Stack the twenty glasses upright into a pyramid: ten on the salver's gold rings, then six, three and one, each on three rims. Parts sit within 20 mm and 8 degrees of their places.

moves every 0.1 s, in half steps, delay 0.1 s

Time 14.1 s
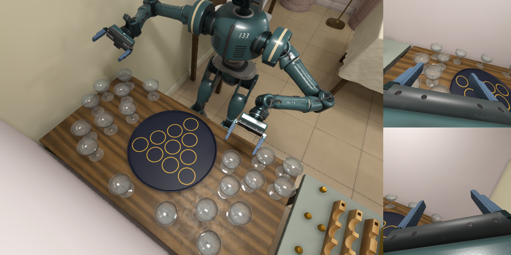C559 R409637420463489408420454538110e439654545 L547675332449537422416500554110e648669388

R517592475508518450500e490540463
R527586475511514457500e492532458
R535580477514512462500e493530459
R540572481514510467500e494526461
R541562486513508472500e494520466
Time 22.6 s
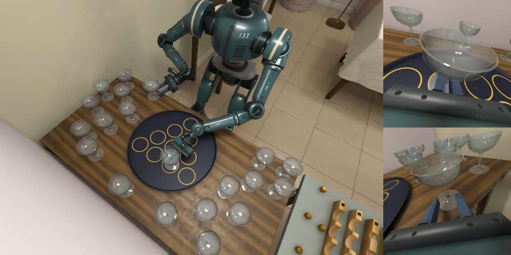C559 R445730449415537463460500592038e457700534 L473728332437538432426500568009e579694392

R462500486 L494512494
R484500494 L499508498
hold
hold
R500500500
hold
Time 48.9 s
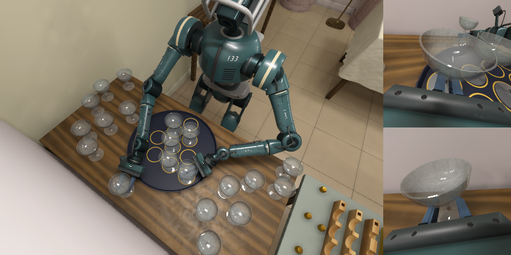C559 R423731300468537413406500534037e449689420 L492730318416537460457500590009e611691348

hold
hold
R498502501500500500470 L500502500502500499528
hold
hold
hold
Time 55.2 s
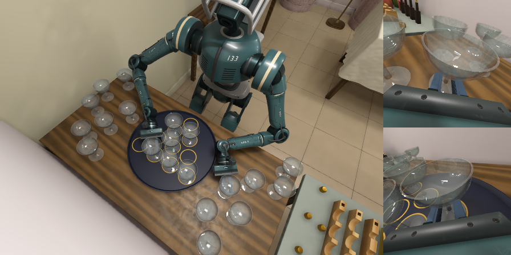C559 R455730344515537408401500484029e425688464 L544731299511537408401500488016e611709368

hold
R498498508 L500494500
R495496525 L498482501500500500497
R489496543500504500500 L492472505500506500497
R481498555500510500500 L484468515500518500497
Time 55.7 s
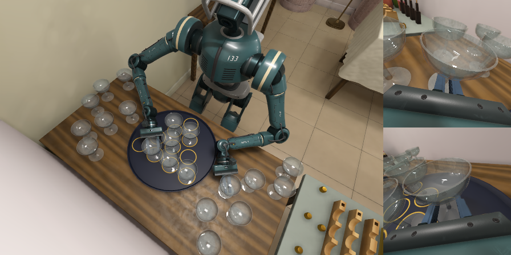C559 R454729346515537408401500484038e424687466 L544729299511537408401500488009e611709368

R472504559500518500500 L475472524500526500497
R465510556500526500500e530534571 L471478528499532498497
R465512556500530500500 L469486532500536500497
R472508559500534500500 L470488534500536500497
R481500562500534500500 L470490534500536500497
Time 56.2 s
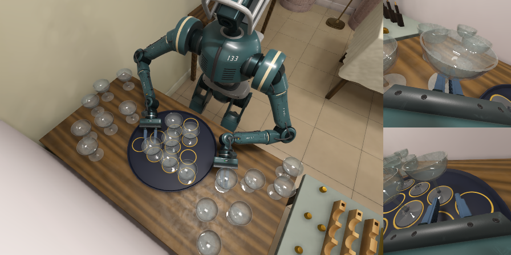C559 R447731362498538407400500502038e429693483 L537723305489537408401500512009e618705367

R489494567500534500500 L470492534500536500497
R491488568498534501500 L470494534500536500497
R491484568498534501500 L470494534500536500497
R494486561500534500500 L471494536500536500497
R497490554500534500500 L471494536500538500497
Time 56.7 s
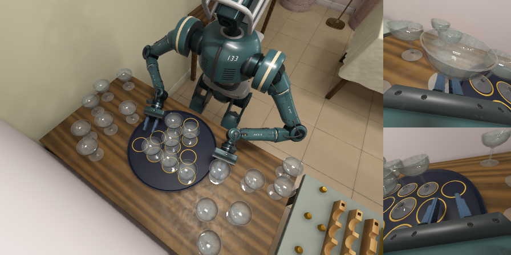C559 R443728380469537412406500533038e438697499 L529721314459537417410500544009e627698365

R500492548500534500500 L471494536500536500497
R499496543500534500500 L472494537500536500497
R499498539499534498500 L472494537500536500497
R497498535500534500500 L472494535500536500497
R496498534500534500500 L471496536500538500497
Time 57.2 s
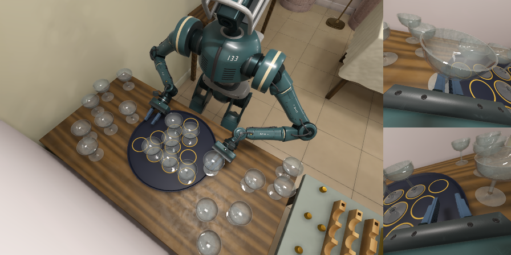C559 R442726393443537426421500561038e448703504 L522719324434537435430500571009e633690362

R494500530500534500500 L471496536500536500497
R491502530500534500500 L471498536500536500497
R490504528500534500500 L472496535500536500497
R490504528500534500500 L472496535500536500497
R487504528500532500500 L470498534500536500497
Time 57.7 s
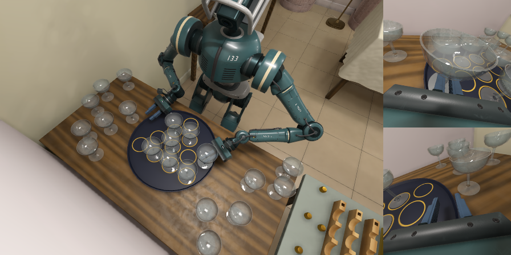C559 R440726401423537448444500583038e460711501 L514718334416537461458500591009e634683358

R484504527500534500500 L469500532500536500497
R479506526500534500500 L467500533500536500497
R475506521500530500500 L466506529500534500497
R468508513500522500500 L465512523500528500497
R470506505500514500500 L469516515500518500497
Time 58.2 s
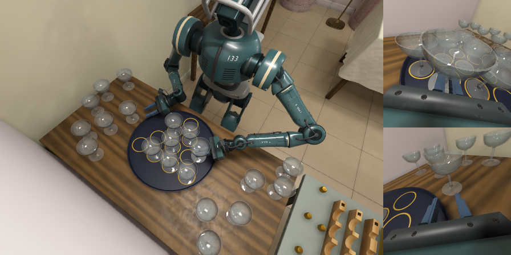C559 R436727408411537473471500596038e469717496 L505719343408537490489500599009e628676349

R478506500 L479514509502508499497
R489502498500502500500 L491510504502502499497
R494500499 L496504500500500500497
L500502500500500500497
R500500500 L500500500500500500497
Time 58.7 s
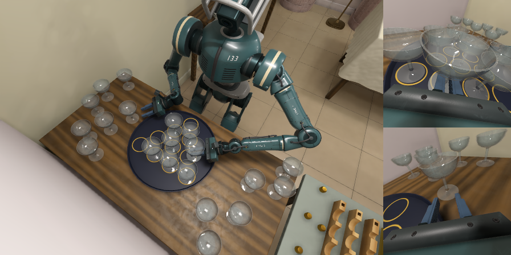C559 R431729409409537479477500597038e469718494 L500722345407537498498500600009e622676345

L502498499500500500497
L500498500500500500497
L500500500500500500497
R483502496 L491508501500500500497
R450508489 L477518501501500502497
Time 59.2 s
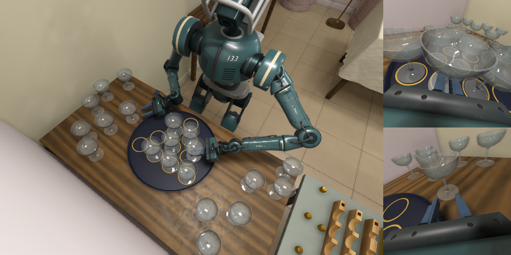C559 R431729409410537479477500597038e469718494 L500722345407537498498500600009e622676345

R426510481 L469528501501498502497
R419508481 L473530503500498500497
R433502484 L482526502500500500497
R460500490 L491518501500500500497
R483500496 L497510499500500500497
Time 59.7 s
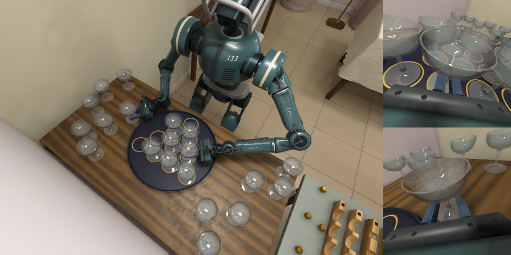C559 R413730404409537479477500597038e461716491 L494729345407537498498499600009e616683346

L500504500500500500497
L500500500500500500497
L500500500500500500497
L500500500500500500497
L500500500500500500497
R500500500500500500469 L500500500500500500528
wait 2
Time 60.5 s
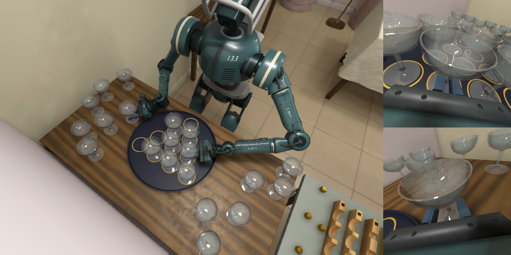C559 R412731404409537479477500597033e460715490 L493729345407537498497499600014e616684346

hold
hold
hold
L503500501
R500492500500500500497 L517498501
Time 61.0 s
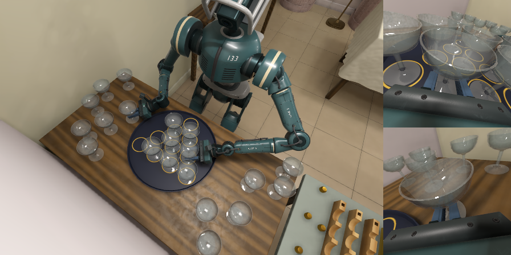C559 R412731404409537479477500597009e460715490 L494729345407537498498499600037e616684346

R502486499 L536494500
R503478493500494500500 L557490499499492498500
R506476487500490500500 L566488495499484498500
R510474479500484500500 L562492493500476500500
R514478474500480500500 L550496489498468501500
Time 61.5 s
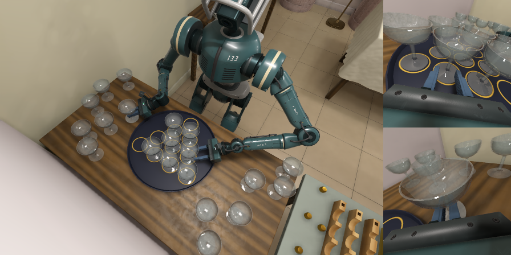C559 R413726402411537474472500596009e458715491 L506727345408537490489500599037e626682351

R513482472500478500500 L543498486500464500500e542544573
R513488472500478500500 L541496486500462500500e531542570
R513490472498480501500 L539498487500462500500
R515490471498480501500 L537498488498464501500
R515492471500478500500 L536500486501464502500
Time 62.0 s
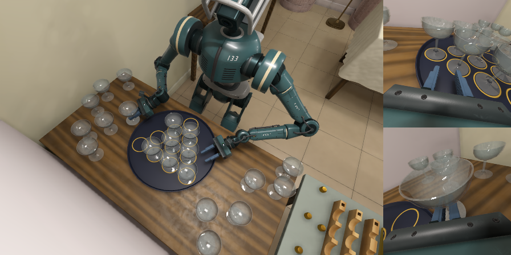C559 R416722395417537457454500589009e454712492 L518726341416537461457500591037e637691368

R515494471500478500500 L536500486501462502500
R516494473500478500500 L536500489500462500500
R514494474500478500500 L537500490500464500500
R515494471500478500500 L537500490500464500500
R515496471500478500500 L538500489498464501500
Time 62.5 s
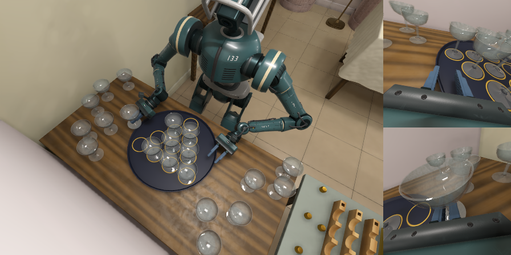C559 R420721387428537442437500578009e450709493 L528726338434537435430500571037e639699383

R515496471500478500500 L538498489498462501500
R514496474500480500500 L537500490500462500500e478536555
R516498473500478500500 L537500490500462500500e474534552
R515498471500478500500 L539500491500464500500e472530549
R515498471500478500500 L538500492500464500500e471526543
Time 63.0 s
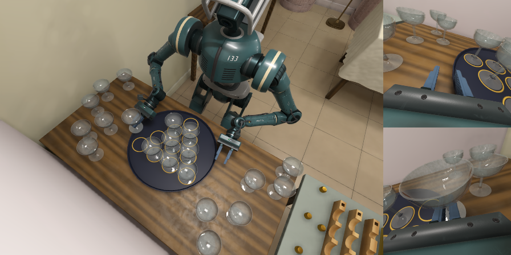C559 R424720380441537428423500564009e444705493 L538726335460537416410500543037e634708397

R515498471500478500500 L538502492500464500500e467526541
R515500471500480500500 L538502492500464500500e465526537
R516502470500480500500 L539502494500462500500e462524534
R514502467498478501500 L539502494500462500500e460522531
R513506465498478501500 L538500492500464500500
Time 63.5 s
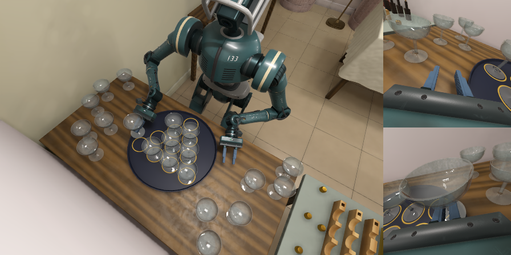C559 R428720371456537418412500548009e440702490 L549726333491537408400499510037e626714407

R513512468500484500500 L539502491499464498500
R511512474500490500500 L541502490499462498500
R507510481500494500500 L543502489500464500500
R503508491 L543504486500466500500
R501504497 L540506477500470500500
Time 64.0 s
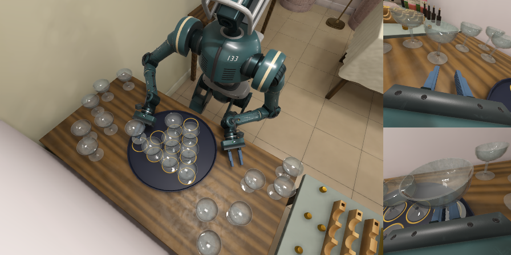C559 R430723364465537414407500537009e438701486 L560727331522537410403500477037e615719413

L534508468500478500500
L522506471
L510504482500496500500
L505502492
hold
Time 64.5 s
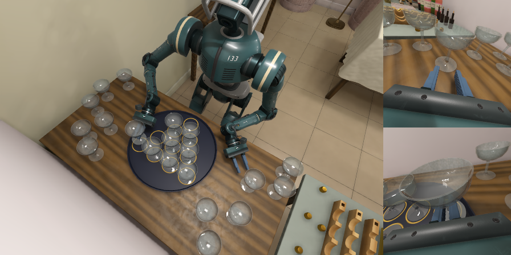C559 R431723364465537414407500537009e438702486 L566729325534537413407500464037e611721411

hold
hold
R500510486 L513506468
R500520474502500499500 L528510437
R501526473 L534510421
R501524480 L531506427
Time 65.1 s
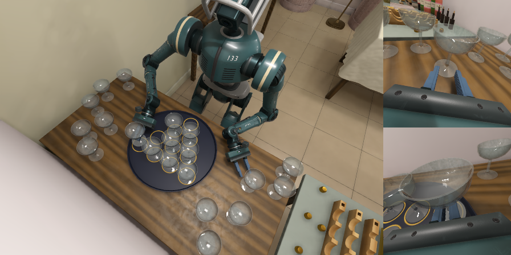C559 R431726362465537414407500537009e439703483 L569730318534537413407500464037e612721407

R502518489 L521500448
R501512494 L511500474
L503500491
hold
hold
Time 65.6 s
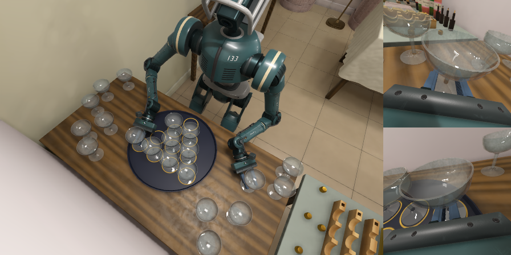C559 R431730358466538414407500537009e440705480 L574731306534537413407500464037e613720400

hold
R500500500500500500529 L500500500500500500470
hold
hold
hold
hold
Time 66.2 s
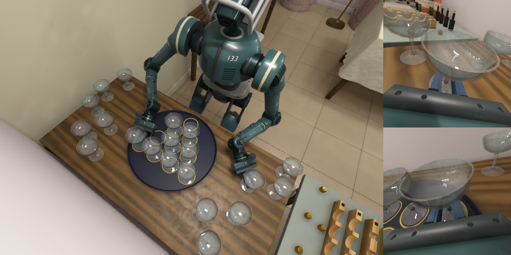C559 R431730358466538414407500537027e440705480 L574731306534537413407500464015e613720400

hold
R502500506 L498494501
R505498516 L498482504500502500496
R510494530498500501500e509502528 L489470509500508500500
R514490541e511500538 L477468520500518500500
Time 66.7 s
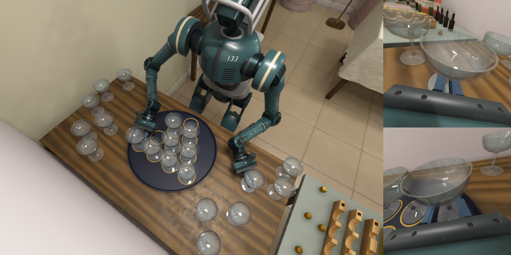C559 R431730360466538414407500537038e440705482 L573729306533537413407500464010e614720400

R508492549500504500500 L462474529500526500500
R489492557500508500500 L454480535500532500500
R472496559500512500500 L450486540500536500500
R462498558500514500500 L448488541498538501500
R457498554500516500500 L448492538500538500500
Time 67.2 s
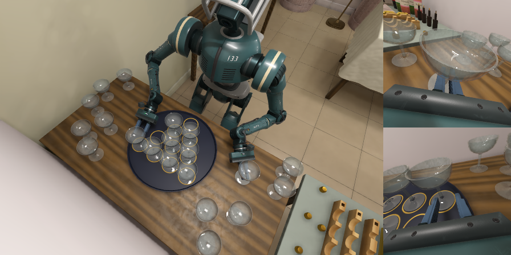C559 R430728374461537416409500542038e442703494 L564723314511537408401500488009e621717402

R454498551500516500500 L450494537500538500500
R453500549500516500500 L452496536500536500500
R452500550500516500500 L452496536500536500500
R449500550500516500500 L452496536500538500500
R448500548500516500500e507484529 L454496535500538500500
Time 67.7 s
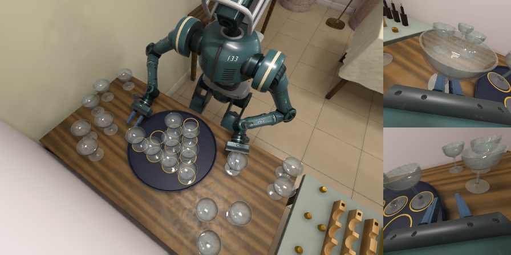C559 R418727388449537422416500555038e442697505 L550721324479537409403500522009e631711401

R446502545500516500500 L456498536500538500500
R444504539500516500500 L458500534500538500500
R447504525500514500500 L460500533500536500500
R457506507500510500500 L462500534500536500500
R468504495 L464500536500538500500
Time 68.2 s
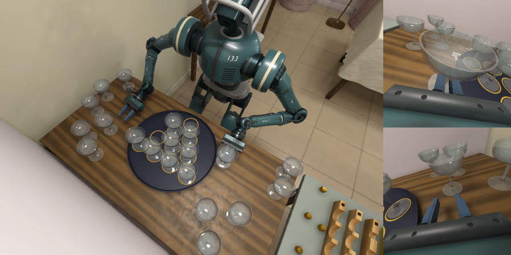C559 R404728399439537430425500566038e442693510 L539721334450537422416500554009e639703395

R483504492 L466500536500538500500
R494500494 L470500538500536500500
L474498541500536500500
R500500500 L479498545500538500500
L481500548502538499500
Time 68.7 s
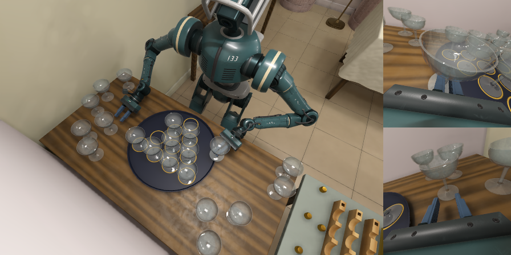C559 R399728397438537431426500567038e441693508 L530721344426537443439500579009e645694385

L483500551502538499500
L484498553500536500500
L489500557500536500500
L493500559500538500500
L494500561500538500500
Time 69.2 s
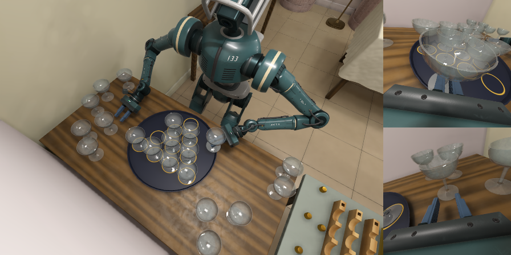C559 R399729397438537431426500567038e441693508 L525721358412537472470500595009e647683375

L492500565500538500500
L490500569500536500500
L489500571500536500500
L481500574500536500500
L470500579502534499500
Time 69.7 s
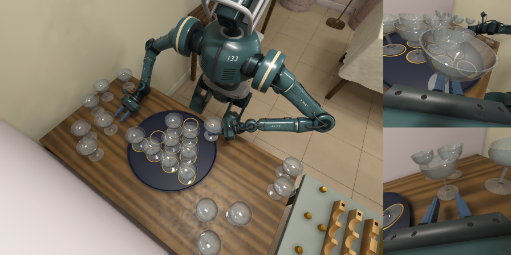C559 R399729397438537431426500567038e441693508 L523721376407537503504501600009e645676365

L455500582502526499500
L437502579500514500500
L429504567500500500500e428594506
L435506547500490500500e439594530
L451508527500488500500
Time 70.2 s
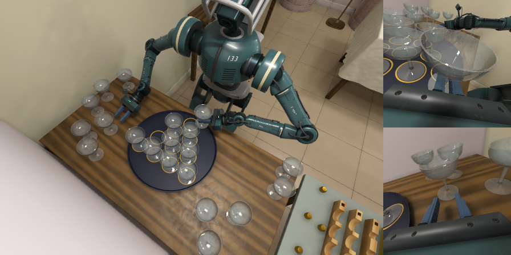C559 R399729397438537431426500567038e441693508 L510721396409537520522500598009e628689357

L470508510
L486508500
hold
hold
hold
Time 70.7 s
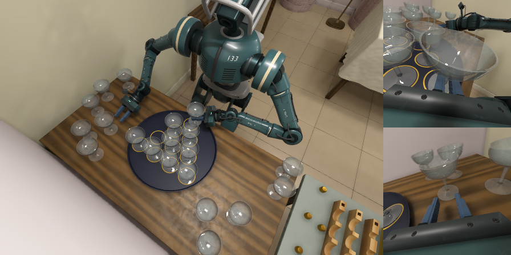C559 R399729397438537431426500567038e441693508 L502723400408537515516500599009e621699361

R478506474 L487510494501498502500
R455512448 L476522489
R443512437 L472528487
R446506442 L479524490
R462502460 L490518495
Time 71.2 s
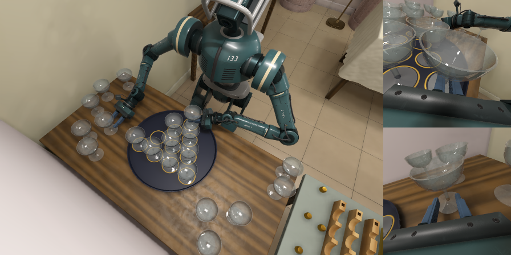C559 R390731387438537431426500567038e438696499 L497728398408537515516500599009e618701362

R481500479 L496512498
L500506500
R499500498
hold
hold
R500498500500502500469 L500506500500500500528
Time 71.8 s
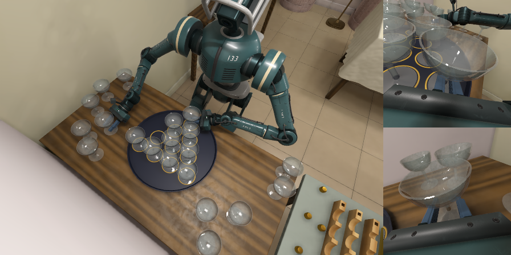C559 R386731383438537431426500567038e436697493 L496729397408536515516500599009e617702362

hold
hold
hold
hold
hold
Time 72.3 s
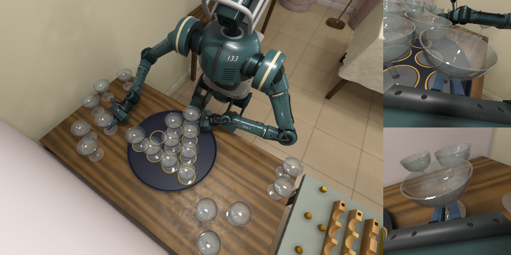C559 R386731383437537432427500568010e436698493 L496730397408537515516500599018e617702362

hold
R500500500500500500497
R500500500500500500497 L503500498
R500490500500498500497 L519498497
R504480500500498500497 L535492492499500498500
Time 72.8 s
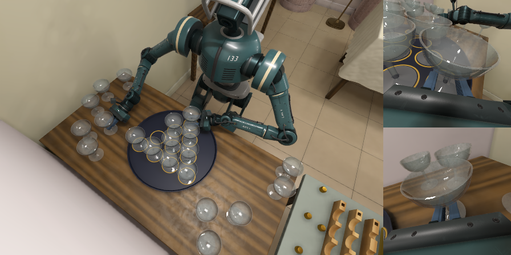C559 R386731383437537432426500568009e436698493 L497730397408536515516500599037e617702362

R519468500500492500497 L551488476499494498500
R536462500500486500497 L557486456500484500500
R554464503500478500497 L549490432500474500500
R568472501500472500497 L535494415500468500500
R572480501500470500497e494468530 L524498408500464500500
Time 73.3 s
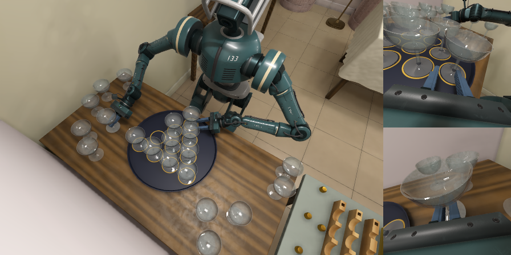C559 R393723383445537426420500560009e432690497 L509727388407537505505500600037e631694365

R572484501500470500497 L518500407500462500500e525506539
R572486501498470501497 L517500408500462500500
R575488501500470500497 L515500409498462501500
R576488503500470500497 L515498409498462501500
R576490503500470500497 L515500409500462500500
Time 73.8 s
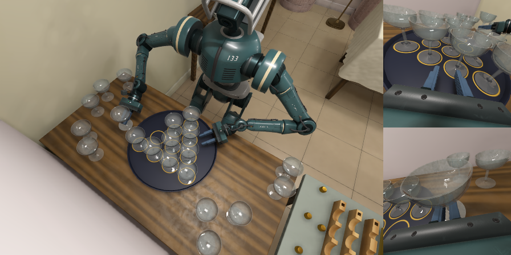C559 R413719383467537413407500536009e430682504 L514727363411537474472500596037e637695373

R576496503500470500497 L515500409500462500500
R574500504500470500497 L515500409500462500500
R572502501500470500497 L515498409500464500500
R570504498500470500497 L517500408500464500500
R565506494500470500497 L518500410500462500500e469532508
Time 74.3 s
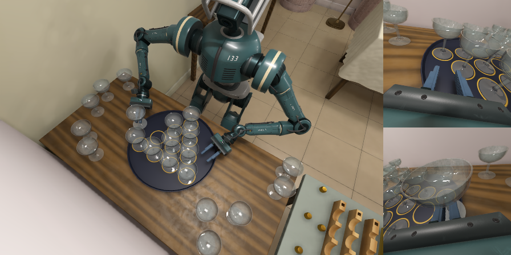C559 R433717384492537407400500509009e428675506 L518727339425537445441500581037e634700376

R559506492500470500497 L516500411498462501500
R552506488500470500497 L515500409500464500500
R546508482500470500497 L516500406500464500500
R536506482500472500497 L514502405500464500500
R526504485500472500497 L511502407500464500500
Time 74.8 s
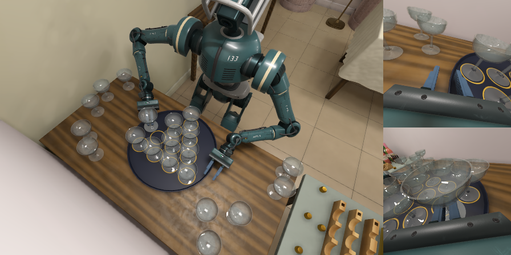C559 R448719381518537409402500481009e423672500 L523727314448537423417500556037e624707375

R517504489500476500497 L503504417500472500500
R511506491500482500497 L498506430500482500500
R509510492500488500497 L496504453
R506510491500496500497 L495502477500498500500
R504504495500500500497 L497502492
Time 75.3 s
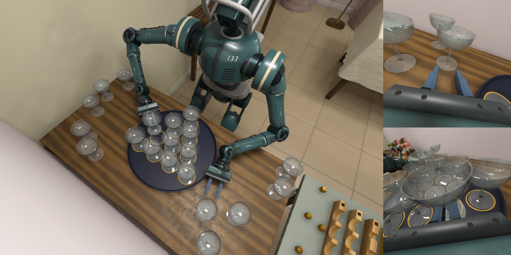C559 R453721378535537414407500462009e418666490 L523728294465537414407500537037e612711371

R502502499500500500497
R500500500500500500497
R500500500500500500497
R501500497500500500497 L498500497
R507510486500500500497 L487506473
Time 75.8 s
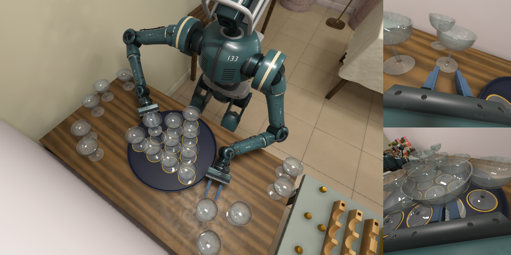C559 R454722377535537414407500462009e418667490 L523729293465537414407500537037e611711370

R515522471502500499497 L475510443
R515528469502500499497 L468508425
R511526474500500500497 L469506427e444492469
R507522486500500500497 L479502449
R504516495500500500497 L489500472
